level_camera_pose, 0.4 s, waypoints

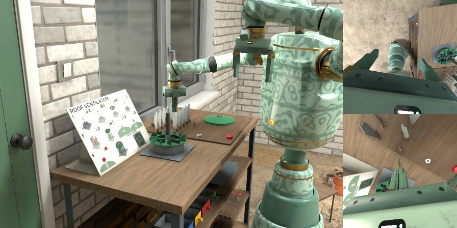R 13 464 1676, -2 100 4, 96 0 29, 1. L 259 187 1080, 0 100 0, -69 0 72, 110. Base. Camera 621, 0 28 96, 100 0 0
R503616669498600504596500529001 L565547520500600500431500572110 B500500500

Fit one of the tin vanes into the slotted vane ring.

R509607643501600507598501480000
